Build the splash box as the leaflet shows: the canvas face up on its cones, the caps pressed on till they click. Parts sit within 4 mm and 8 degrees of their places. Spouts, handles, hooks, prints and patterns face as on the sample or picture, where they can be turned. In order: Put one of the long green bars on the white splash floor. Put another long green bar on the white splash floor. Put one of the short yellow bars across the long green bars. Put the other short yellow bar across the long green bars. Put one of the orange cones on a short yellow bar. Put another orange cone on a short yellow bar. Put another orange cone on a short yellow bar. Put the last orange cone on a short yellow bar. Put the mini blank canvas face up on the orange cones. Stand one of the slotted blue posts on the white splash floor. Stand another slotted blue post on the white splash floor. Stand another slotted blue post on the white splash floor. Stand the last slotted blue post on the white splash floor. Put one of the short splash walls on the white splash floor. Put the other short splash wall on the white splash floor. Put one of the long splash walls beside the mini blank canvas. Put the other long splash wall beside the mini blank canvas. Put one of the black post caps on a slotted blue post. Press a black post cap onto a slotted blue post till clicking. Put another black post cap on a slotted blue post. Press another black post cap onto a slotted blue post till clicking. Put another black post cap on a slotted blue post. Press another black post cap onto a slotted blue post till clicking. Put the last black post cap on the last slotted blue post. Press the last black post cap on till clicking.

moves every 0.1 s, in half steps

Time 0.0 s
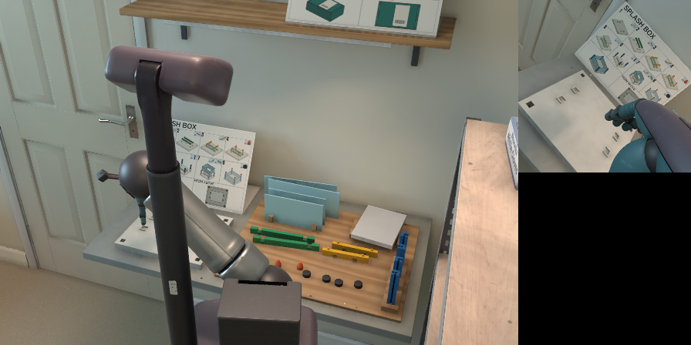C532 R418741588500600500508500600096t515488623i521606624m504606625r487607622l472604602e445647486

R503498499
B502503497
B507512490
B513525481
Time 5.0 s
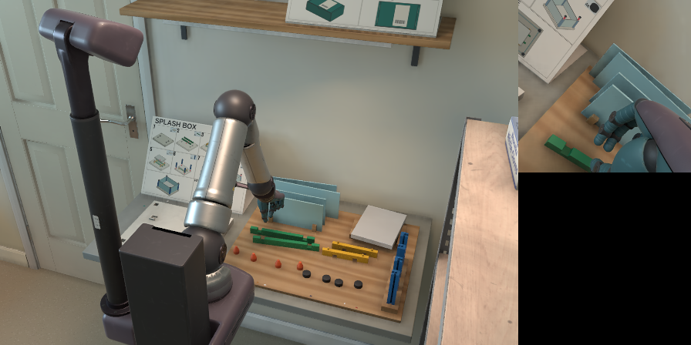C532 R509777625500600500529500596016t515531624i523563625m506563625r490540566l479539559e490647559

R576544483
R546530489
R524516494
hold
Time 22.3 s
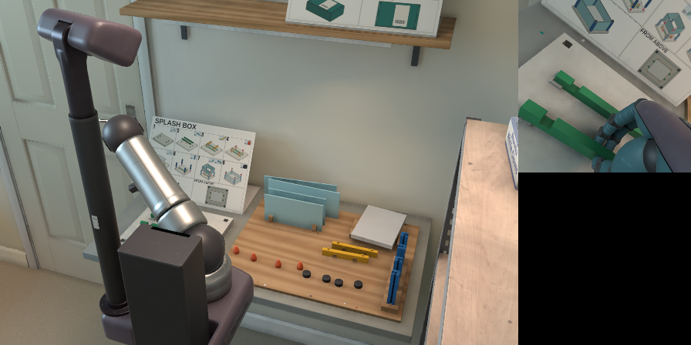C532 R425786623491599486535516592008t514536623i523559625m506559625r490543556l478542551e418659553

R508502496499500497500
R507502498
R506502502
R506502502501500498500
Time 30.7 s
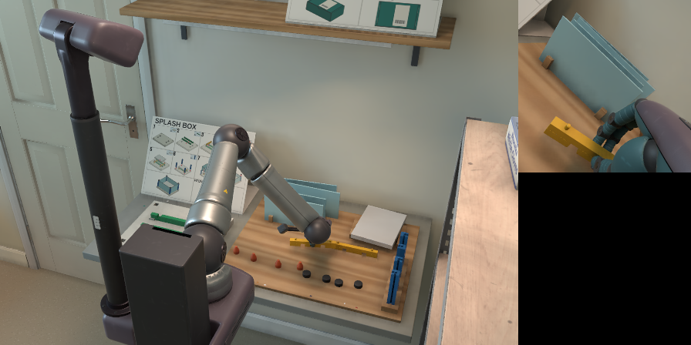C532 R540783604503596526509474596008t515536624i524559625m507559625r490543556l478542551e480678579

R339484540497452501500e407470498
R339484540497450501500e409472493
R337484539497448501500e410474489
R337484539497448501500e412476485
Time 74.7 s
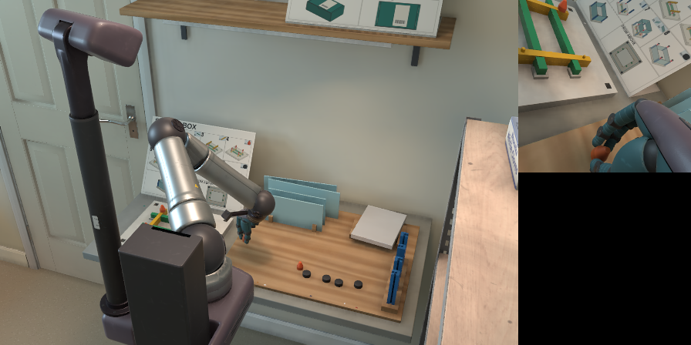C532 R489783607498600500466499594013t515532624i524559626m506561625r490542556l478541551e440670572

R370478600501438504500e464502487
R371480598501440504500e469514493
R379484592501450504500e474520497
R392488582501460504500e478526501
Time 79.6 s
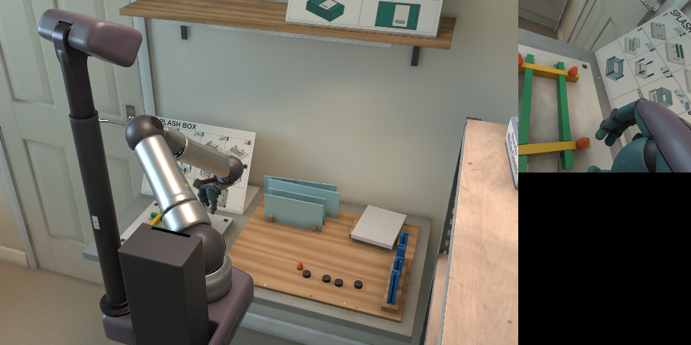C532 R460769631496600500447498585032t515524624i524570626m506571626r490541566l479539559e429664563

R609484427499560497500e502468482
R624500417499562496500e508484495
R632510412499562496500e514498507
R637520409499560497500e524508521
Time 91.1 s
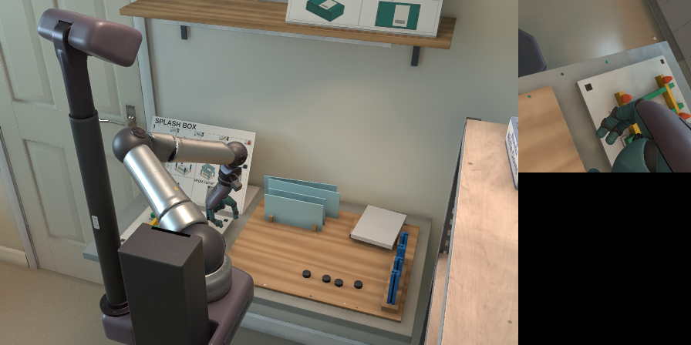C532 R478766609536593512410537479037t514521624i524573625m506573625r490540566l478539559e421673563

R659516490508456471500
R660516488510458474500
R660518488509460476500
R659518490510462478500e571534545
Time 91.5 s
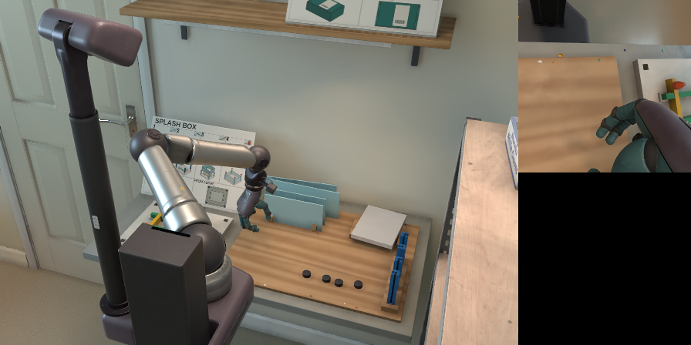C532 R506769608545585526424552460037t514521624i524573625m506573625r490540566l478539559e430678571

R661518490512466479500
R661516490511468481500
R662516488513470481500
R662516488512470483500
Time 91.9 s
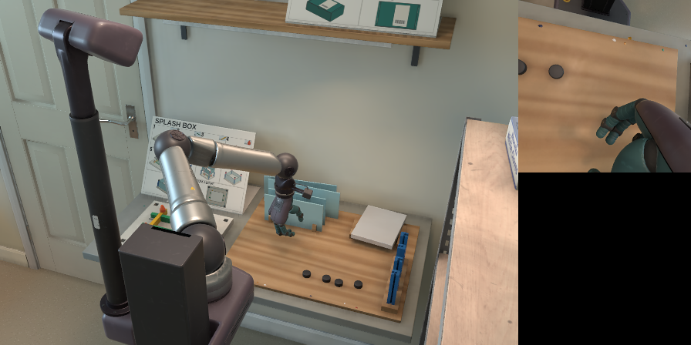C532 R533772608547578541439562451037t514521624i524573625m506573625r490540566l478539559e445683578

R662518488512472485500
R664518489511474487500
R663518491510478489500e633536514
R661520490510478489500
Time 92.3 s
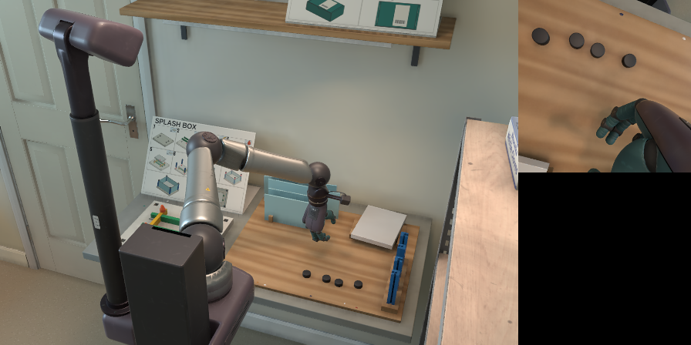C532 R557774607546572551451569447037t514521624i524573625m506573625r490540566l478539559e467687582

R653522489510482491500
R638522490509484493500
R613520492508488495500
R583522494
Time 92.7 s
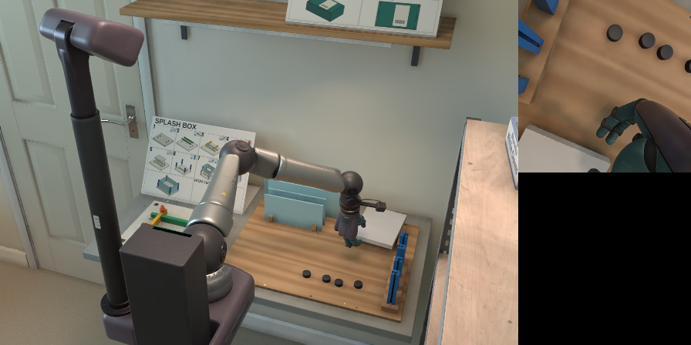C532 R582778606544567560460574446037t514521624i524573625m506573625r490540566l478539559e488693580

R553516496
hold
R509502499
hold
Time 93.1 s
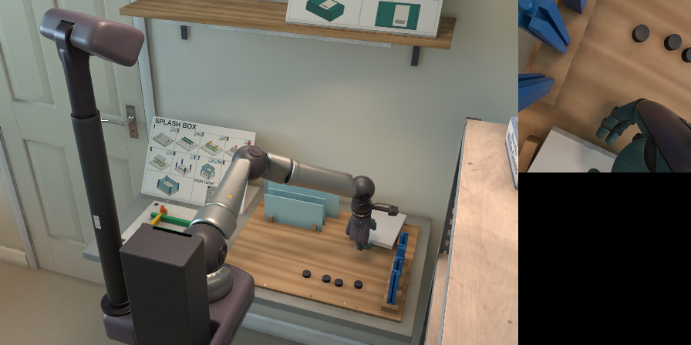C532 R591781606543566562462575446037t514521624i524573625m506573625r490540566l478539559e494696579

hold
hold
R503510503
R505520508500498500500
R507530511
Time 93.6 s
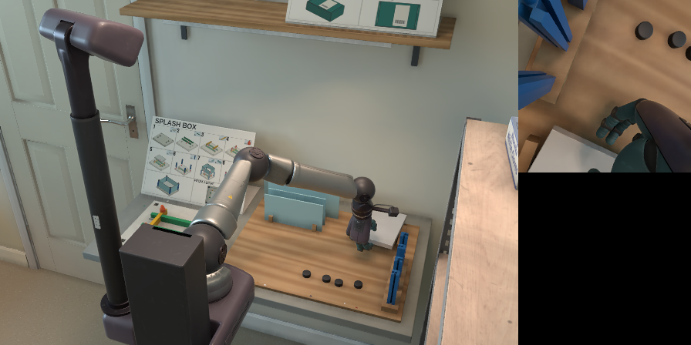C532 R591783607543566562462575446037t514521624i524573625m506573625r490540566l478539559e495697579

R507532511
R509526516
R515516523
R520508526
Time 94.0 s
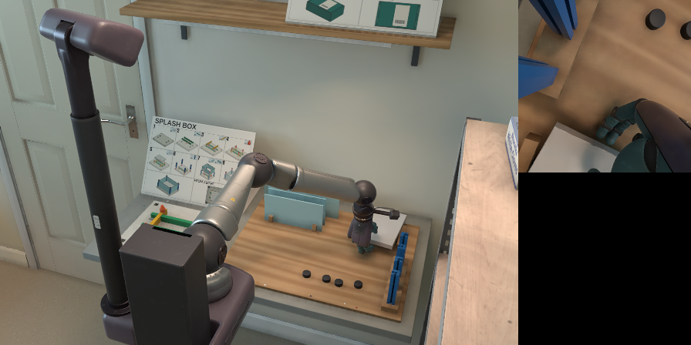C532 R593787610543566562462575446037t514521624i524573625m506573625r490540566l478539559e498701578

R520500526503500497500t501506500i500495500m500494500
R510498514514500490500t501512500i500489500m500488500
R500498500526500482500i500488500m500488500
R491498490534500476500t500510500i500488500m500489500
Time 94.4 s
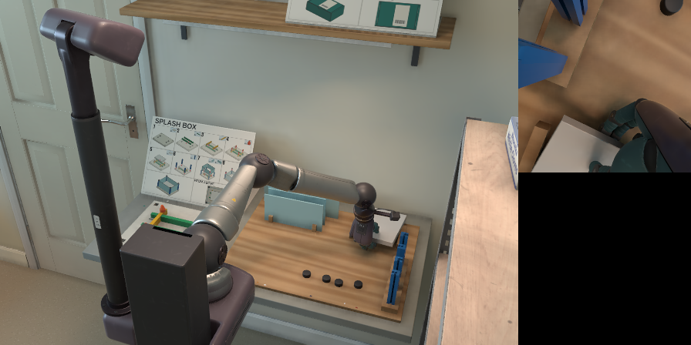C532 R595787613546557568467582453019t515529624i524563626m506563626r490540566l478539559e499701578

R488498485537500475500t500499500i499500500m500499500
R489500483535500474500t501511496i499497498m500496497r500500499l501501499
R491500484532502477500t502523491i498493496m499491494r500500497l501501498
R494498487526502482500t503530487i498486495m499486493l501501497
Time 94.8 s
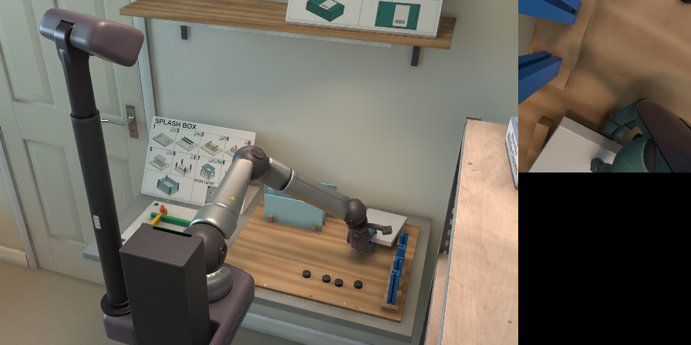C532 R594786611553536577479593471013t515533623i523560624m506562624r490540564l479540558e495696579

R495496490520500486500t503526489r500500497
R498494493515500488500t503526489i498486495m500486494r500500497l500500498
R498492495512500491500t503527488m500486494r500500497l500500498
R499488496509500493500t503528488r500500497l500500498
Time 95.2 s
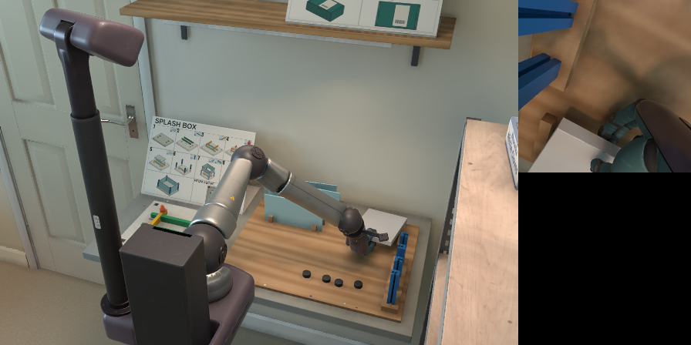C532 R594785610555525579486597479011t515533624i523559624m507560624r490540561l479540555e494695579

R499484497511500493500i498488496m499488495r500500497l500501498
R497478497513500492500
R497472497514500490500t504529487r500501498l500501498
R497464497515500488500
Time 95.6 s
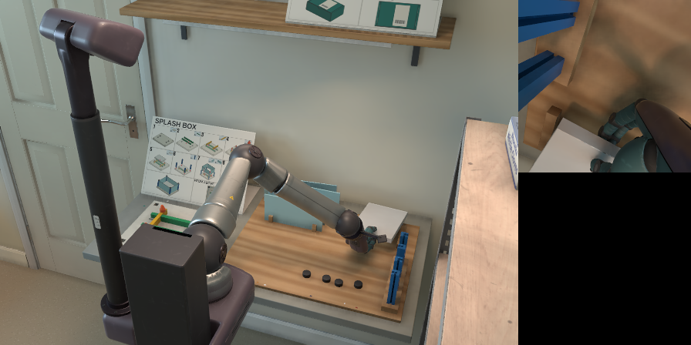C532 R593781610556517581490598486011t515533624i523559624m506559624r490541558l478541552e492695579

R499458496515500488500
R499460496512500491500r499501499l500501499
R499466496508500495500
R499478497
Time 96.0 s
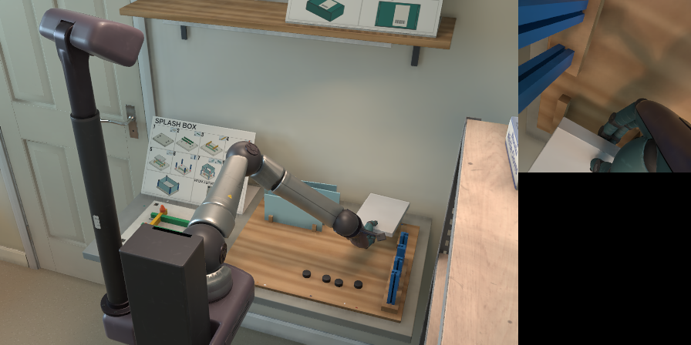C532 R593775610557510582495599491011t516533624i523559624m506560624r490541557l478542551e490693580

Rt503529487r500501499
R498494499503500499500
hold
hold
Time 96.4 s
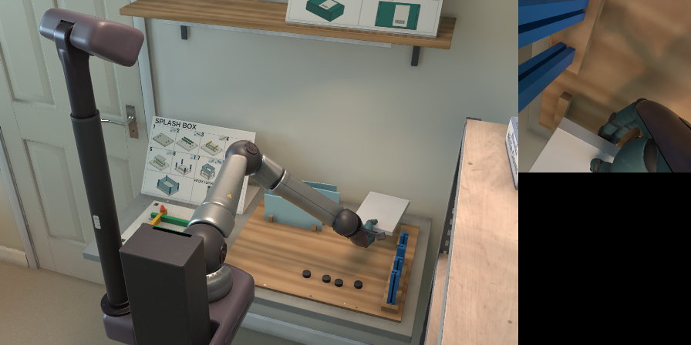C532 R593774610557509582495600493011t515533624i523559625m506560624r490542556l478542551e490692580

hold
R501482498
R499462497
R494430498500496500500
R485408499500490500500
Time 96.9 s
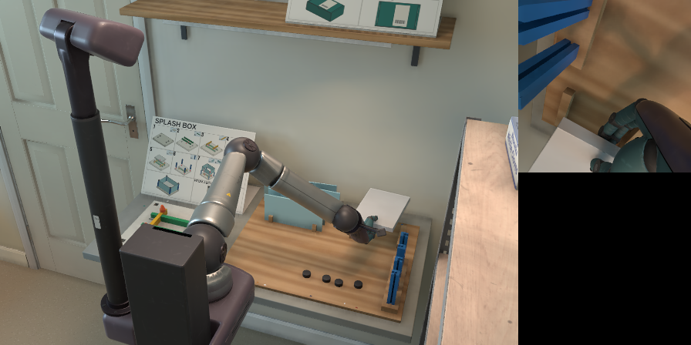C532 R593771610557509582495600493011t515533624i523559624m506560624r490542556l478542551e489688579

R464394500500482500500
R437396503500474500500
R407412505499468502500
R382430508499462502500e434438489
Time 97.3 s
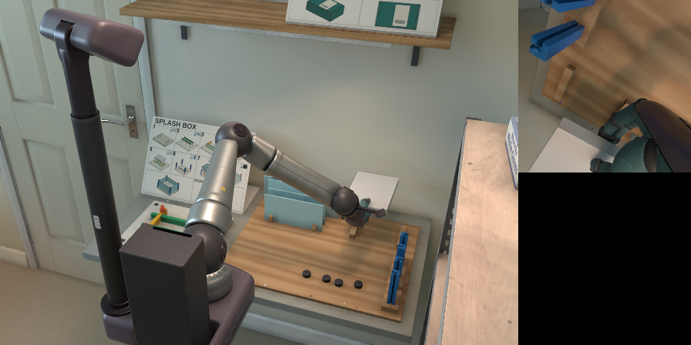C532 R584752611545510589496600491011t515533624i523559625m506560624r490542556l478542551e483675577

R362454510501456503500e431452490
R353472513502452501500
R348488513499450502500
R347498512499446502500
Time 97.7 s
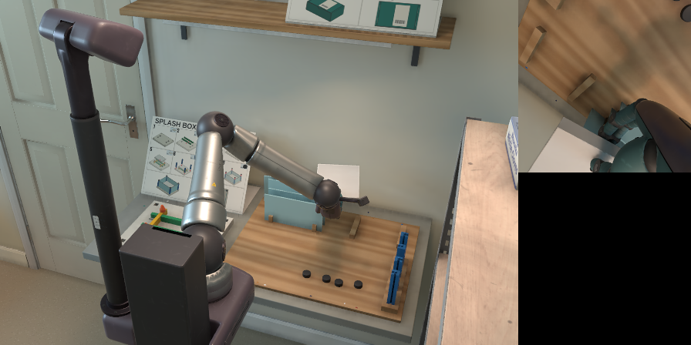C532 R559746613521510597497599490011t515533624i523559625m506560624r490542556l478542551e471668576

R347504512499444502500
R346508514499442502500
R346508514500442500500
R346508514500440500500
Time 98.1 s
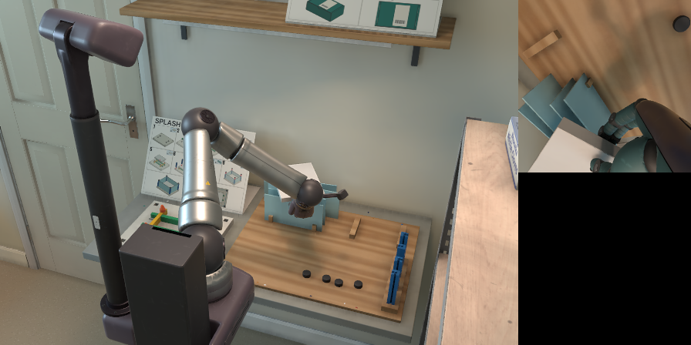C532 R536747616493511599499599488011t515533624i523559625m506560624r490542556l478542551e462664574

R346508514497440501500e441498492
R347508517497442501500t502529487i499488495m499489496r500501499
R349508518497442501500
R349508518500444500500
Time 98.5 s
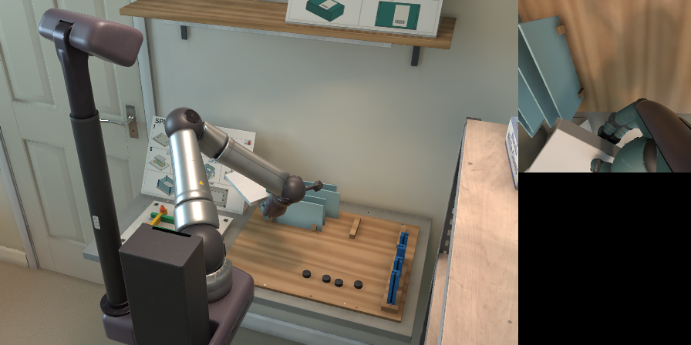C532 R508749618461513591503599487011t515533624i523558624m506560624r490543556l478542551e451664572

R347506517500444500500
R347510517498446499500e433502480
R346514519497448501500e433508480
R349524518497450501500e436516483
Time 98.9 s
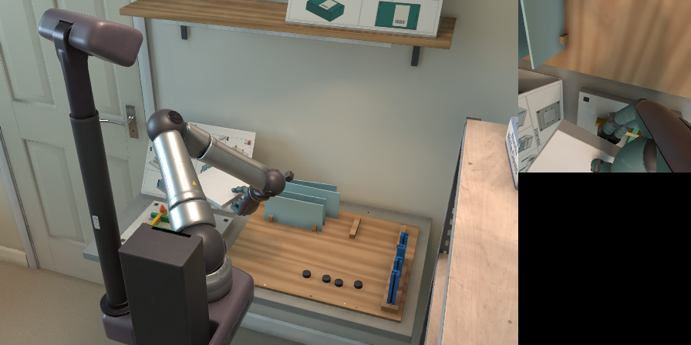C532 R478751622431514571508599488011t515533624i524558624m506560625r490543556l478542551e440663568

R353538517498454499500e441524487
R362550516500458500500e447534494
R385568513500464500500
R414578509500472500500
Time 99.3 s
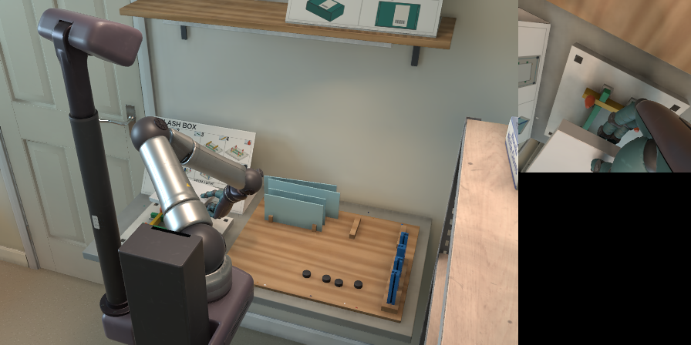C532 R454759624416515552511599490011t515533624i524558624m506560625r490543556l478542551e431668567

R447574504500482500500
R472562501500490500500
R490538498500494500500t504529487i498489496
hold
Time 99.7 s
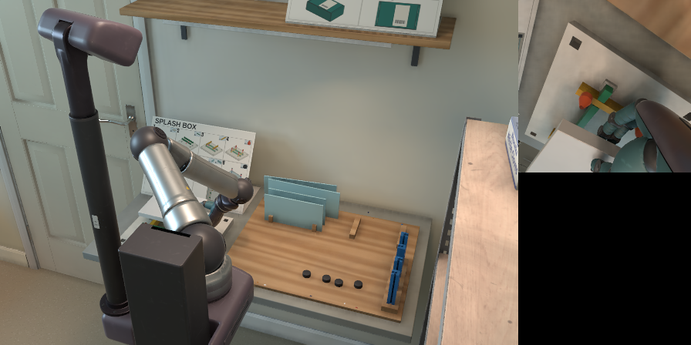C532 R446770625412515544512599490011t515533624i524558624m506560625r490543556l478542551e430676570

hold
hold
hold
R501506496495498502500
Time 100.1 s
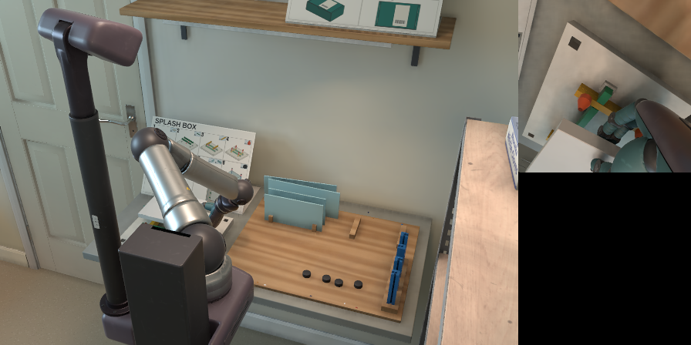C532 R446771625411515543512599490011t515533624i524559624m506560625r490543556l478542551e430677570

R504514495492496504500
R503520497492496504500
R503522497495496502500
R501520498
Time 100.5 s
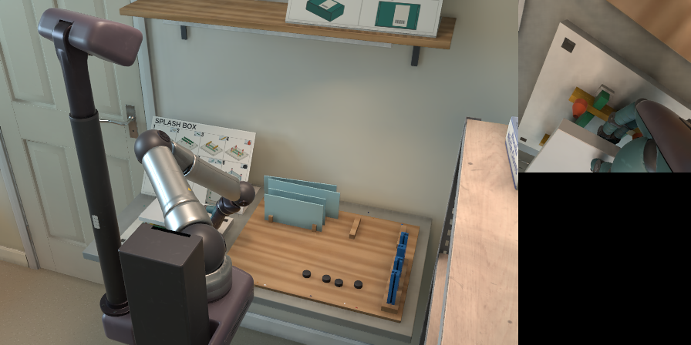C532 R447774624410516541511598486011t515533624i524559624m506560625r490543556l478542551e431679572

R501518498
R501514498499500497500
R501512496
R501506498499500497500
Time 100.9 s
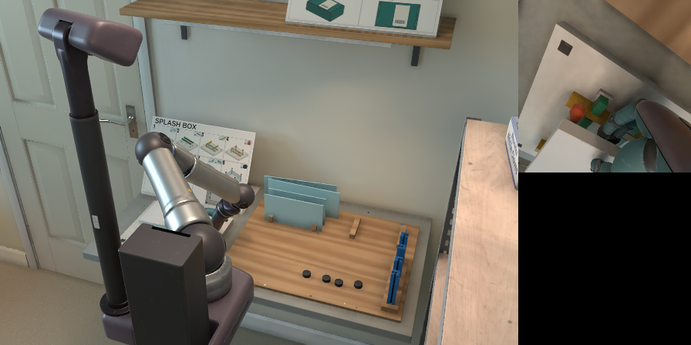C532 R446777624410517540512598485011t515533624i524559624m506560625r490543556l478542551e431681572

R501504498499500497500
R501502498499500497500
hold
hold
hold
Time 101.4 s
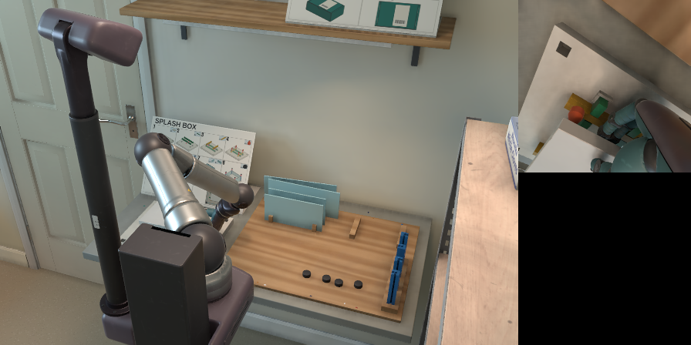C532 R446778625410519540514598485011t515533623i524559624m506560625r490543556l478542551e431682572

R499494497499500485500
R496492499496498471500t503523491i498491497m499491496
R494488498493498459500t501508498i499497499m500497499
R494490498492498457500t500499500i500501500m500501500
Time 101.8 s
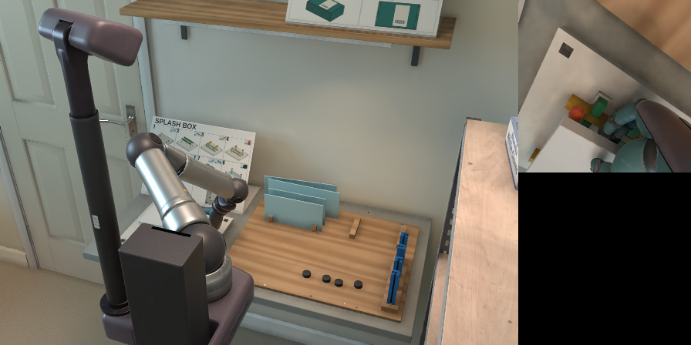C532 R446778624413531539526595483012t515533623i524560625m506561625r490543556l478542551e425680568

R496492499496500469500t500496500i500502500m500503500
R500494500498500482500t499495500i500503499m500504499
R505496498
R510500495t500497500e494506498
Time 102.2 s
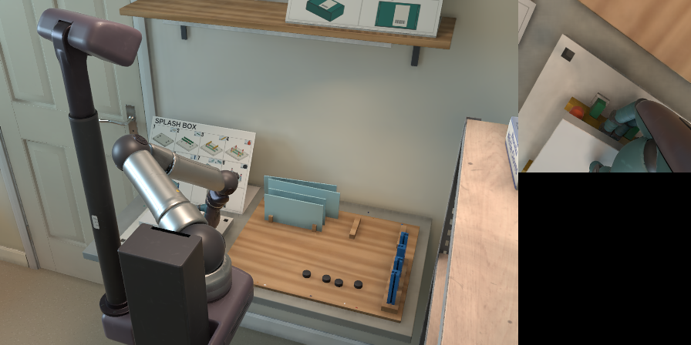C532 R446778625418544538539590481021t515529624i524564625m506565625r490543556l478542551e419678564

R524500487i500501500e504508506
R539498480
R557490472501506498500
R568484465499512497500t500495500i500505500m500505500r500499502l500499501
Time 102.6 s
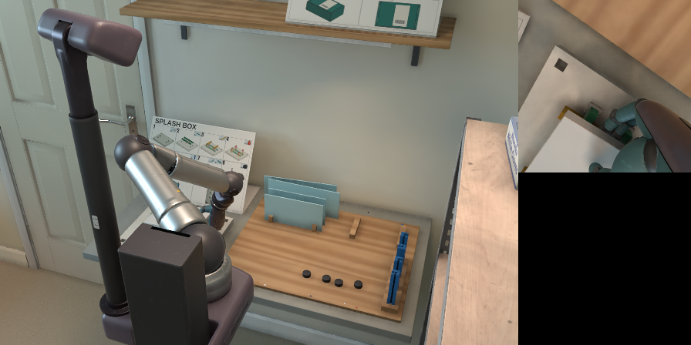C532 R450778623419544538540590481024t515527623i524566625m506566625r490543556l478542551e420679565

R572480465498524495500t500495501r500497503l501498505
R574480467496536492500i500505501r500498506l500499503
R577480470493548491500r500499504l501499505
R580480472491556490500l500499504e493484489
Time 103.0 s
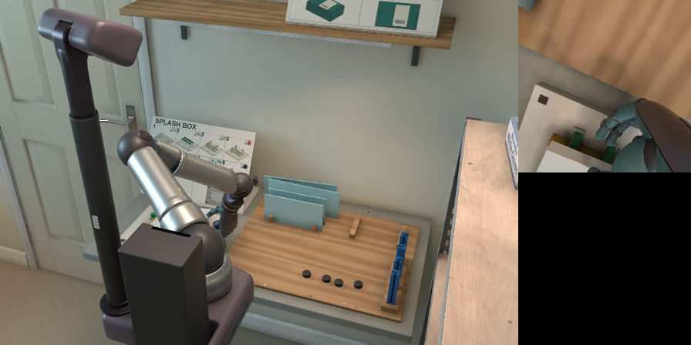C532 R464774617429548552539588471034t515522624i524571625m506571625r490540561l478540555e422676565

R582480472491560490500r500500502e489492490
R580482472489562490500r500500502l500499502e487492489
R575482474488564491500r500500502e489492490
R572484477488564491500r500500502l501500501
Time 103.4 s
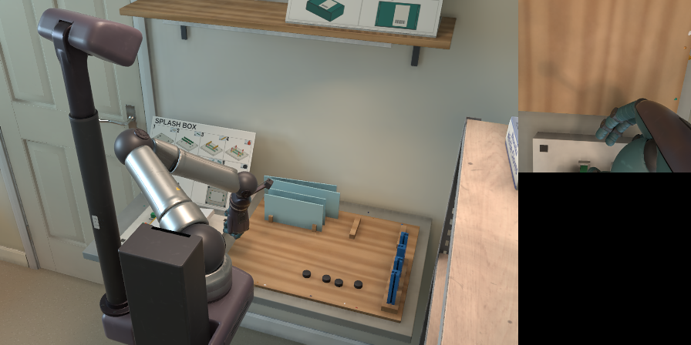C532 R478772614454555569530583453034t515522624i524571626m506571625r490540563l478539559e420674563

R570484478488564493500r500500502
R567484480485564495500r500500502
R566484481485564495500
R564486483484564496500
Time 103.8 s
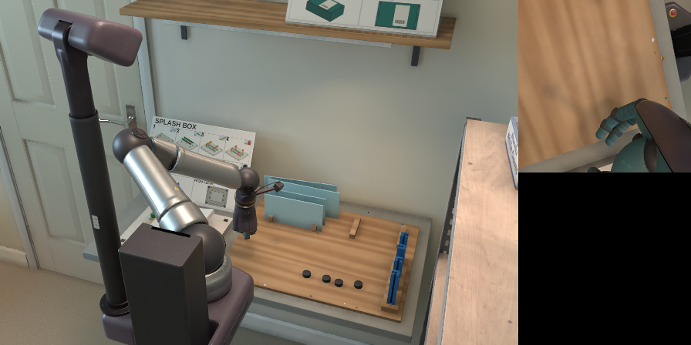C532 R491770611483563576513578439034t515522624i524571626m506571625r490540565l479539559e420673562

R563486485485564499500e503518510
R560486486485564501500e508520513
R560488486485562501500
R560488486484564503500
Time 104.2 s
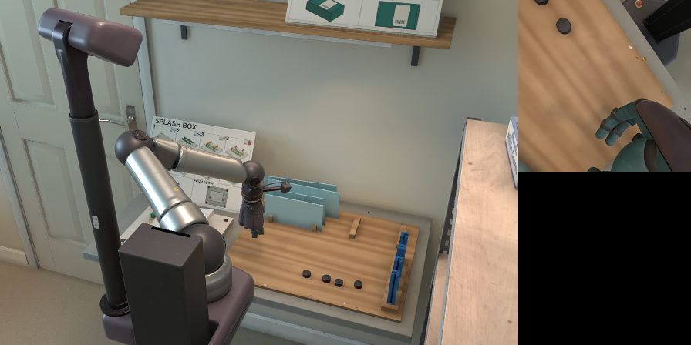C532 R502768609511570571489572431034t515522624i524571626m506571625r490540566l479539559e421676564

R560488486486564503500
R560486488487564506500
R560488488487564506500
R561488490487564508500
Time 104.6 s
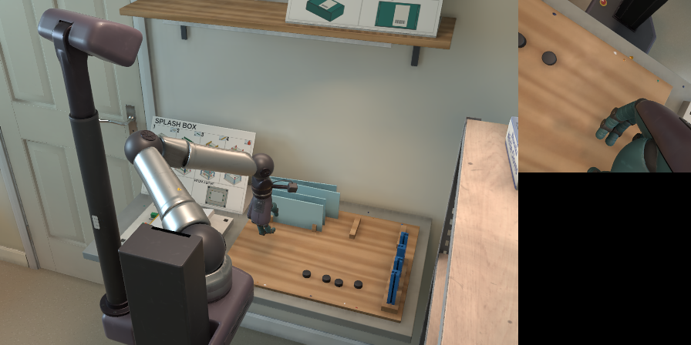C532 R513766606533576557462566435034t515522624i524571626m506571625r490540566l479539559e427678569

R561488490488564509500
R561488490490562511500
R559488490491562512500e565516532
R562488488491562512500e571518532
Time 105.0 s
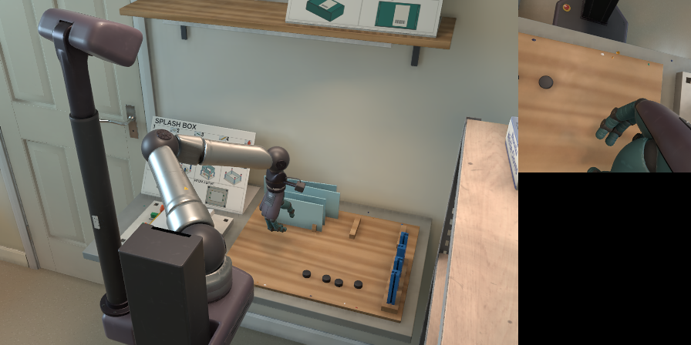C532 R523765604546581537436558450034t515522624i524571626m506571625r490540566l479539559e437680574

R562488488491564512500
R561488490493564514500
R563488491495564515500
R564488489496562516500
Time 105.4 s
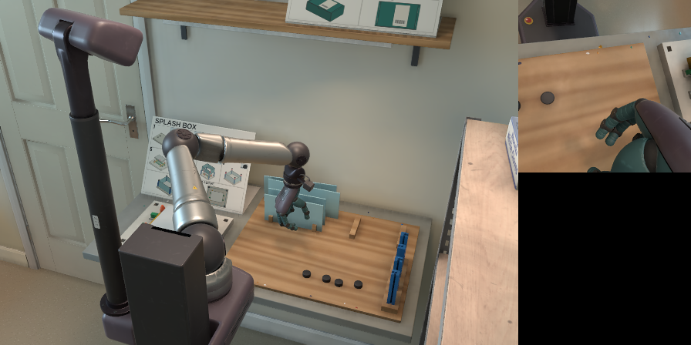C532 R534763602549586515418551475034t515522624i524571626m506571625r490540566l479539559e450682579

R564488489499562515500
R564488487499562515500
R566488488501564515500
R566488488503564516500
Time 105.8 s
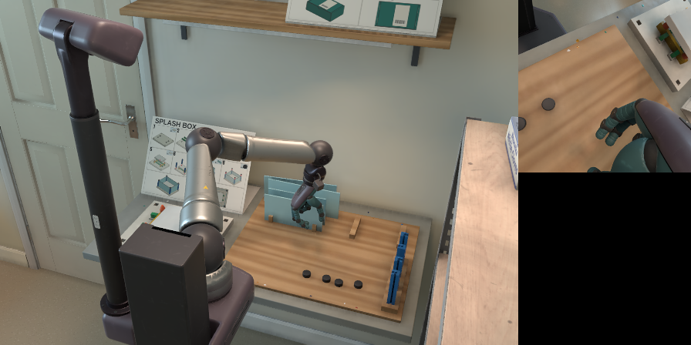C532 R544761600543590497410543506034t515522624i524571626m506571625r490540566l479539559e466682581

R566488488505564515500
R567488486505562515500
R569488487506562513500
R567490486506560513500
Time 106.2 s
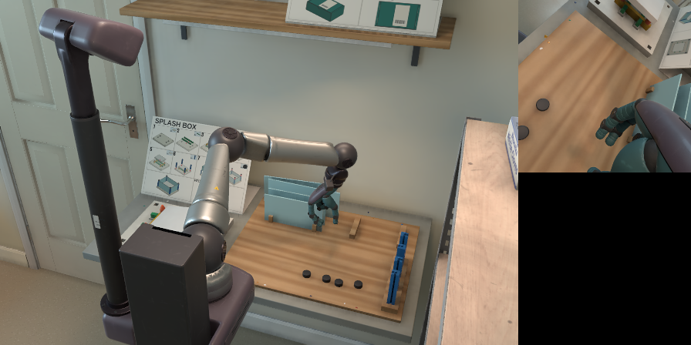C532 R555760598532594485415535540034t515522624i524571626m506571625r490540566l479539559e481682580

R546492489505542508500
hold
hold
R501498498
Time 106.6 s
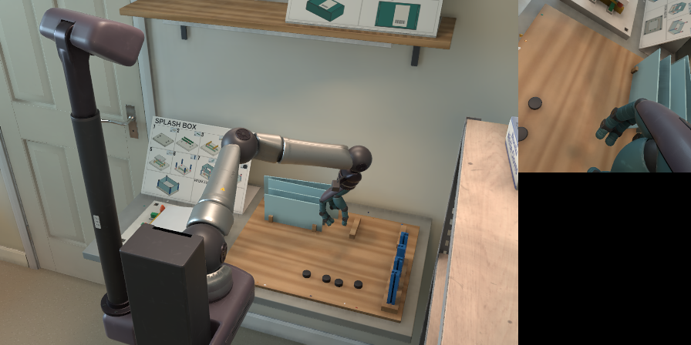C532 R561759596525595482423531556034t515522624i524571626m506571625r490540566l479539559e488682578

hold
hold
R524496494503522503500
R546492489508542507500e545506488
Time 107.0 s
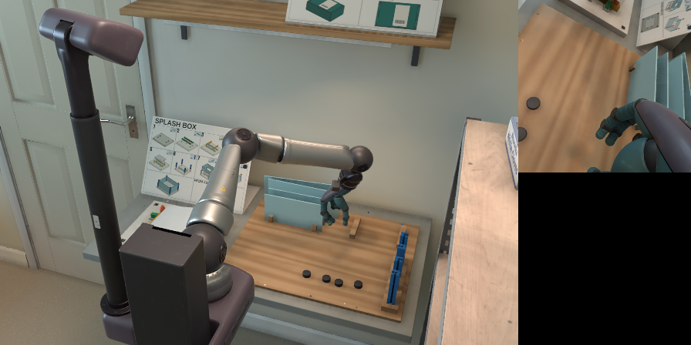C532 R562759596523595481426530560034t515522624i524571626m506571625r490540566l479539559e488682578

R566488483511558510500
R573488482513562511500
R573488482514562509500
R574486482514562507500
